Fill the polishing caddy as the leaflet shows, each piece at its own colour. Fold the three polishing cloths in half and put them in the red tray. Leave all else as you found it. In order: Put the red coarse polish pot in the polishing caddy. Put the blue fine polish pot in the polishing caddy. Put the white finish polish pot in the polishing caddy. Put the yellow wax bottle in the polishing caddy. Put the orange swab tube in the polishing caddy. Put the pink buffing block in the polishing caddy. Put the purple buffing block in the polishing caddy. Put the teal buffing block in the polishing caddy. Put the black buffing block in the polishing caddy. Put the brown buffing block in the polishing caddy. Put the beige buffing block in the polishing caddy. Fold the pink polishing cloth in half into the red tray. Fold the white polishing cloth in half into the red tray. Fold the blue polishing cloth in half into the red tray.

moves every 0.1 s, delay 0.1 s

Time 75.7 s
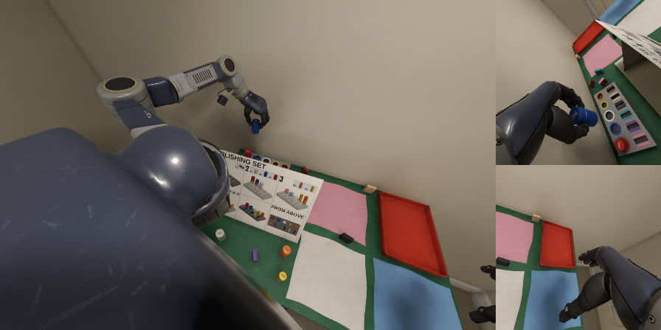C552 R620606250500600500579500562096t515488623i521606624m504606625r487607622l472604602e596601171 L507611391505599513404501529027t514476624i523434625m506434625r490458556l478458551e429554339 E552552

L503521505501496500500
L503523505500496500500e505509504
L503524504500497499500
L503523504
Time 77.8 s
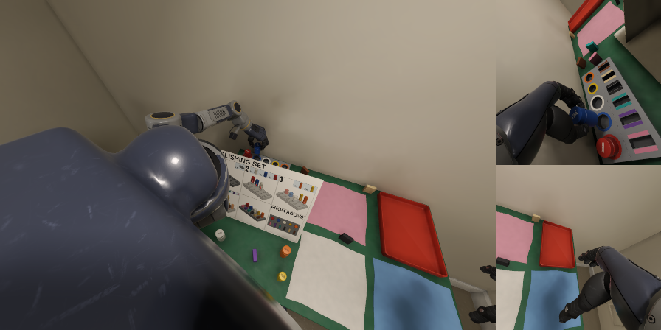C552 R620607250500600500579500562096t515488623i521606624m504606625r487607622l472604602e596601170 L511653399505599514402502521027t514476624i523434625m506434625r490458556l478458551e439578343 E552552

L500501499
L500504499
L500507499499500500500
L500509499
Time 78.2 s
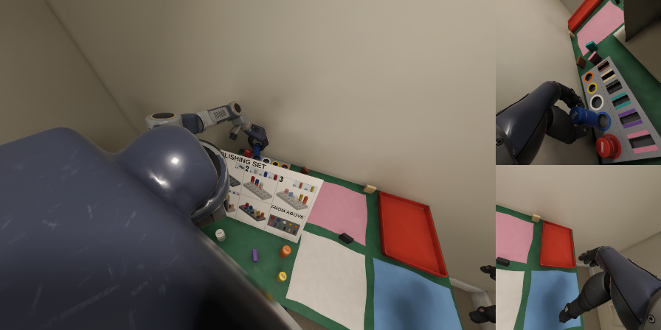C552 R620607250500600500579500562096t515488623i521606624m504606625r487607622l472604602e596602171 L511654399505599514402502521027t514476624i523434625m506434625r490458556l478458551e440579343 E552552

L500511499
L499512499499500500500
L499512499
L500511499
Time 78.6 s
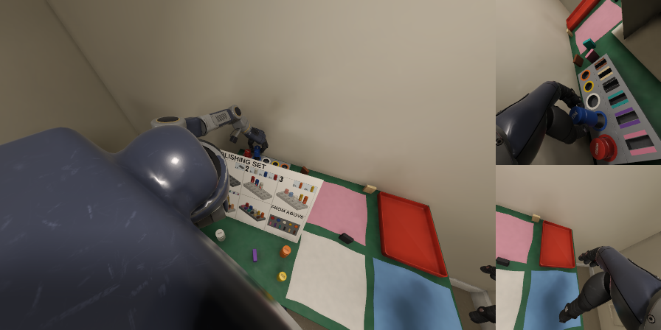C552 R620607250500600500579500562096t515488623i521606624m504606625r487607622l472604602e596601171 L511659399505599512402502521027t514476624i523434625m506434625r490458556l478458551e442582343 E552552

L500510499500500499500
L499508500499500499500e507503502
L499505499
hold
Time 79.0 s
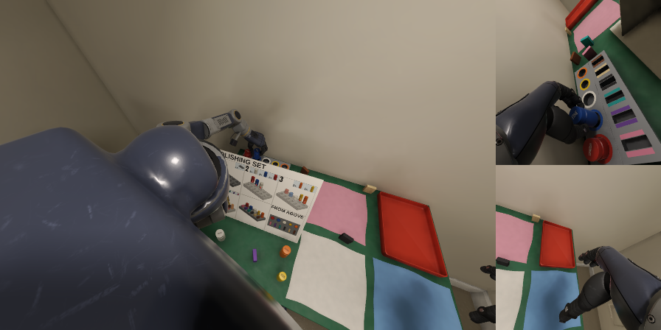C552 R620607250500600500579500562096t515488623i521606624m504606625r487607622l472604602e596602171 L511664399506599511402503521027t514476624i523434625m506434625r490458556l478458551e445585343 E552552

hold
L500499499
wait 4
L499500499
L499502499
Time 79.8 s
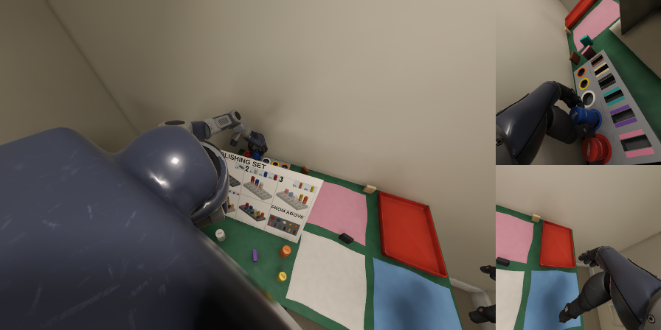C552 R620607250500600500579500562096t515488623i521606624m504606625r487607622l472604602e596602170 L511665399506599511402503521027t514476624i523434625m506434625r490458556l478458551e445585343 E552552

L499503499
L500502499
L500502499
L500502499
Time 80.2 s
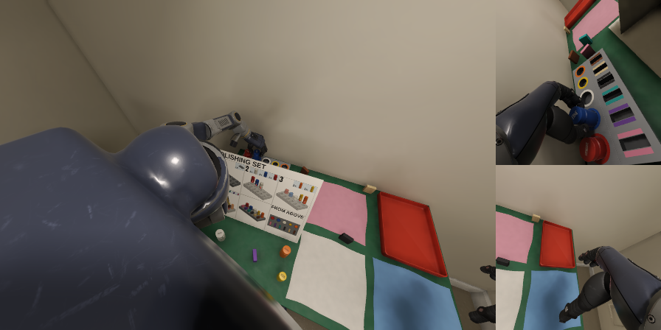C552 R620607250500600500579500562096t515488623i521606624m504606625r487607622l472604602e596602170 L511666399506599511402503521027t514476624i523434625m506434625r490458556l478458551e446586343 E552552

L499502498
L499503498
L500503499
L500503499
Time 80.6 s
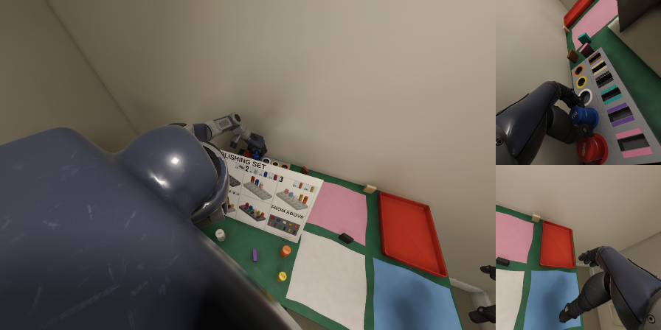C552 R620607250500600500579500562096t515488623i521606624m504606625r487607622l472604602e596602171 L511668399506599511402503521027t514476624i523434625m506434625r490458556l478458551e447588343 E552552

L500502499
L500502499
hold
hold
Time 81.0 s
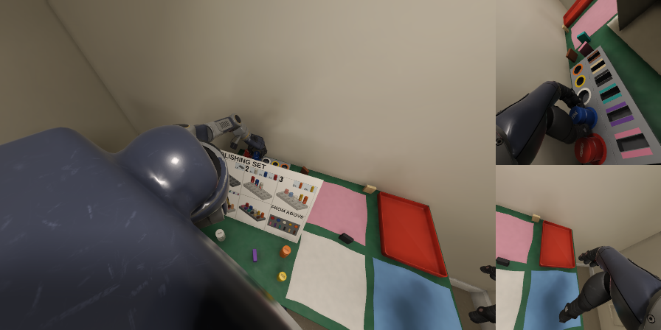C552 R620607250500600500579500562096t515488623i521606624m504606625r487607622l472604602e596602170 L511669399506599511402503521027t514476624i523434625m506434625r490458556l478458551e447588343 E552552

hold
Lt501491498i500506498m500503499
Lt499500500i500501500m500501500
Lt500501500i500498500m500498500
Lt500502500i499497500m500497500
